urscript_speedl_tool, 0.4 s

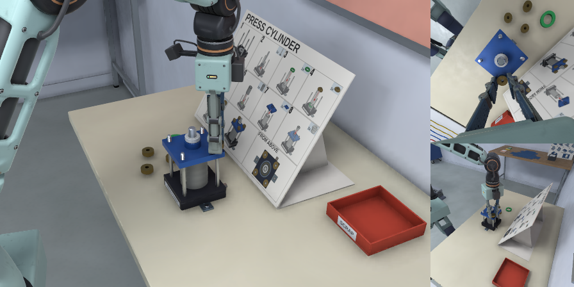R -4 533 859, 0 100 0, 13 0 99, 26. Base. Camera 1474, -1 54 84, 100 1 0

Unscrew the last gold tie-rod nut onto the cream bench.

speedl(in_tool([0.000, -0.002, 0.000, -0.01, -0.01, -0.60]), a=5)
rq_move(179)
set_base([0.000, 0.000, 0.000])
